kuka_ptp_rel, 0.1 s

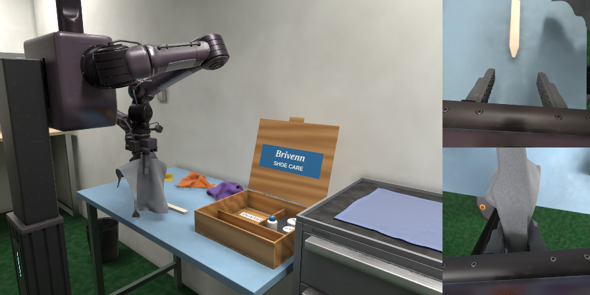R joints 102 18 -118 139 -64 -9 11, 227 -70 204, -3 1 -100, 25 -97 -2, 26. L joints 62 55 -103 110 -34 -3 44, 366 79 99, 1 -57 -82, -100 -3 0, 62. Torso joints 860. Base. Camera -363 -1035 523, 71 68 -21, 69 -72 0

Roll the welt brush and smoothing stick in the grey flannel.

R: PTP_REL {A1 0.48, A2 -0.95, A3 -0.34, A4 -0.09, A5 0.87, A6 0.72, A7 -3.42}
R: GRIP(16.1)
L: PTP_REL {A1 -0.16, A2 -0.83, A3 0.08, A4 -0.41, A5 -0.05, A6 -0.42, A7 0.59}
L: GRIP(58.1)
